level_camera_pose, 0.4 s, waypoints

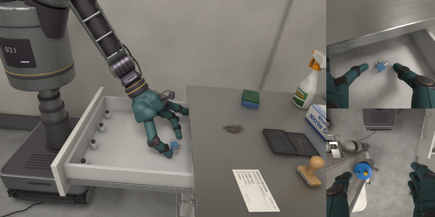R -682 233 462, 0 100 0, 100 0 -6, 202, tips 0 -119 232, 37 116 235, 0 116 235, -37 116 235. L 70 580 656, 57 79 -23, -37 0 -93, 86, tips 0 59 232, 37 -165 206, 0 -56 235, -37 -165 206. Camera 614, 3 55 84, 100 -6 0
R330558366500600500600500494202t500500500i500500500m500500500r500500500 L518645414557579477463500407086t500500500i500500500m500500500r500500500

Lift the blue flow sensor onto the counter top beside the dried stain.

L518646414557578477463500407073t500491500m500508500
